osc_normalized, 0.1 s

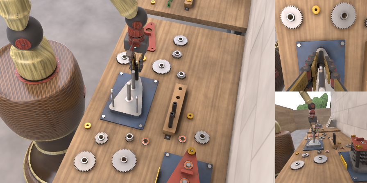R 441 14 955, 0 1 -100, 94 -34 0, 15. Camera 385 -898 2018, 4 59 -80, 100 -6 0

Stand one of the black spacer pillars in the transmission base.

[0.000, 0.000, 0.000, 0.000, 0.000, 0.000, 0.46]
